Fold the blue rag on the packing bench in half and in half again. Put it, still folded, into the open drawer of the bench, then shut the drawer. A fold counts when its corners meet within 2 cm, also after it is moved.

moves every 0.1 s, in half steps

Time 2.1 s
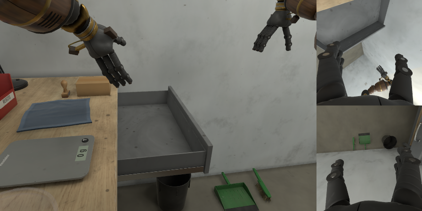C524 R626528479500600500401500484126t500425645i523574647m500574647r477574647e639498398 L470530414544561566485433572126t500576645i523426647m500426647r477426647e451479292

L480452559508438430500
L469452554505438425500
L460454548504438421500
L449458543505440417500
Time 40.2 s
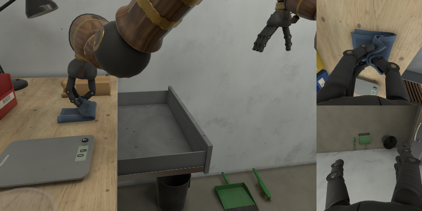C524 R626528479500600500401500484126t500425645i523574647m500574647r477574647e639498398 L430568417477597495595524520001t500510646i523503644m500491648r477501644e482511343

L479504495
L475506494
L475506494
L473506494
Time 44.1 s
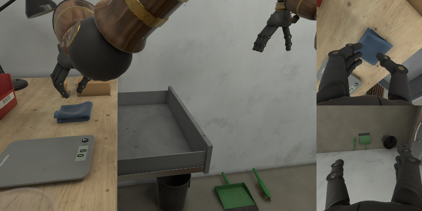C524 R626528478500600500401500484126t500425645i523574647m500574647r477574647e639498398 L427557415477597506569512571034t500527645i523475647m500475646r477475646e475510334

L518498500515468499500
L516496500515468499500
L517496498515470499500
L511498498508482500500
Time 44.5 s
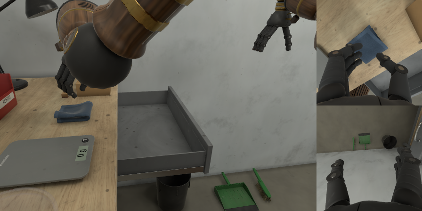C524 R626528479500600500401500484126t500425645i523574647m500574647r477574647e639498398 L431556415475596511550503587034t500527645i523475647m500475646r477475646e475512330

hold
hold
L500498502500500500500
L496502499500498498500
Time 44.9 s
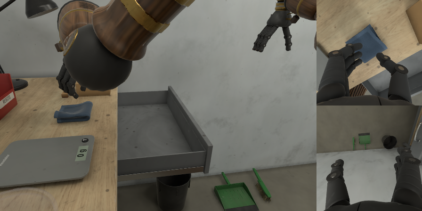C524 R626529479500600500401500484126t500425645i523574647m500574647r477574647e639498398 L431557415475596511547503588034t500527645i523475647m500475646r477475646e476512330

L482516496494492490500
L468534495485488484500
L468550497484488482500
L476558498487490487500
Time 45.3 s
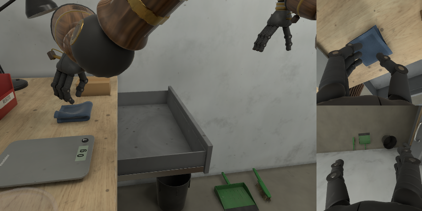C524 R626528478500600500401500484126t500425645i523574647m500574647r477574647e639498398 L426563414484599501541505591034t500527645i523475647m500475646r477475646e476508338

L488554497494494492500
L497544497
L501532496
L500522498
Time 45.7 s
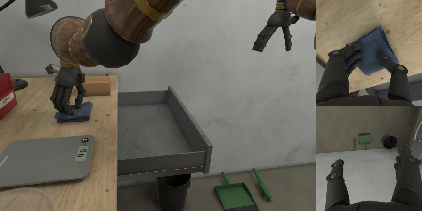C524 R626528479500600500401500484126t500425645i523574647m500574647r477574647e639498398 L424574414488599498539507592034t500527645i523475647m500475646r477475646e478507344

L499514498
L502506500500502502500
L508504502500516500500
L518506504500530498500
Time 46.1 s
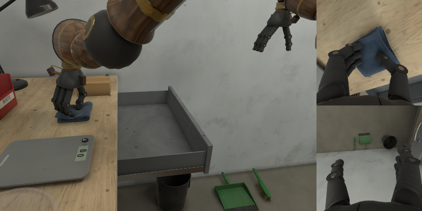C524 R626529479500600500401500484126t500425645i523574647m500574647r477574647e639498398 L425575414487599499543507590034t500526645i523475647m500475646r477475646e478508343

L521504507499534498500
L523504507499536498500t500502501
L525504508500538498500m500501501r500500501
L525504506500538498500
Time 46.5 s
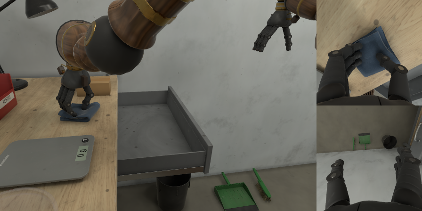C524 R626528478500600500401500484126t500425645i523574647m500574647r477574647e639498398 L429575416488599502566506575034t500526645i523475647m500474647r477475646e479510341

L525504506499536498500
L525506508499536498500
L525506508500538498500t500503501r500501500
L525504508500538498500m500501499
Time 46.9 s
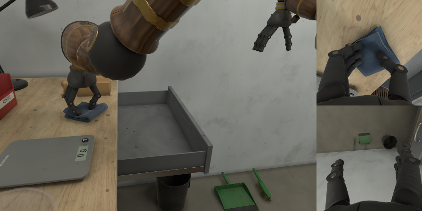C524 R626528478500600500401500484126t500425645i523574647m500574647r477574647e639498398 L434575418490599504584506555033t500526645i523475647m500475647r477474647e481512340

L527504506499536498500
L527506506499536498500t500503500m500501499
L525506506499538498500
L525504506499538498500
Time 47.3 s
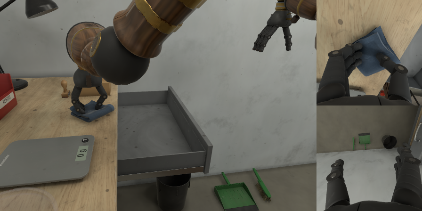C524 R626528478500600500401500484126t500425645i523574647m500574647r477574647e639498398 L439575419492600506595506530033t500526645i523475647m500475646r477475647e482513339

L525504506499536498500m500501500
L525504506499536498500t500503501
L525504506498538500500t500503501
L528504504500538500500
